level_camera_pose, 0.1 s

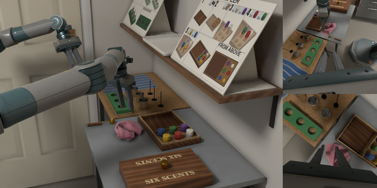R -75 661 1419, 14 98 16, 74 0 -67, 46. L -308 540 1579, 42 82 -39, -68 0 -74, 26. Base. Camera 751, 0 39 92, 100 1 0
R481665605514598516574500433046 L423635645542582461432500426026 B500500500

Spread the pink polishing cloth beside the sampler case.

R481669605514598515575500434036
